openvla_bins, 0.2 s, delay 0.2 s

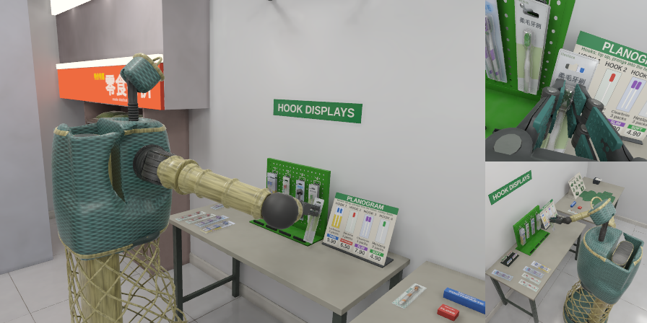R 351 241 1752, 69 23 69, 67 16 -73, 16. Base. Camera 798, 2 -98 -21

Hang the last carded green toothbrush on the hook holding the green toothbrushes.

120 113 153 146 132 110 29 128 128 128
